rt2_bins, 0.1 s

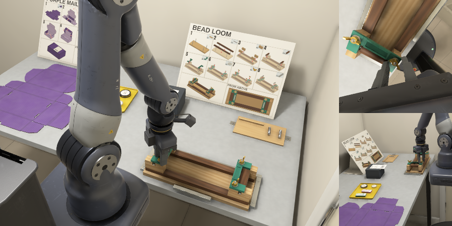R 264 -86 91, 0 1 -100, -65 -76 -1, 30. Base. Camera -317 -341 789, 72 28 -64, 38 -92 2

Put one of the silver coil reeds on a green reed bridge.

0 128 128 130 128 128 128 186 128 128 128
